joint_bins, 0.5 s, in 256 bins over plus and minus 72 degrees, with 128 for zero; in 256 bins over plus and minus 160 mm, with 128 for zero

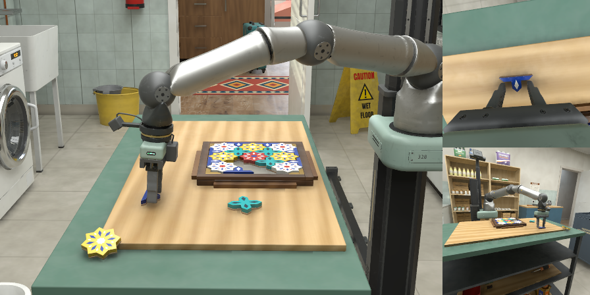R joints 57 71 -16 38 14 69 25, 374 -657 33, 0 -7 -100, -100 4 0, 46. Torso joints 511. Camera 1588 -478 529, -95 -3 -31, -3 100 -1

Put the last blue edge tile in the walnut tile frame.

128 128 128 128 128 128 128 1 128
